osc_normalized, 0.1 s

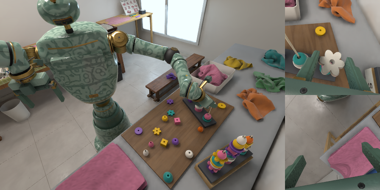R 398 -106 370, 0 0 -100, 0 100 0, 110. L 455 635 192, -9 73 -68, 99 12 0, 50. Base. Camera 867 227 733, -72 10 -68, 22 97 -9

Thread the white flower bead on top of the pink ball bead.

[0.000, 0.000, 0.000, 0.000, 0.000, 0.000, -1.00, -0.006, 0.022, -0.009, 0.000, 0.000, 0.000, 0.29, 0.000, 0.000, 0.000]
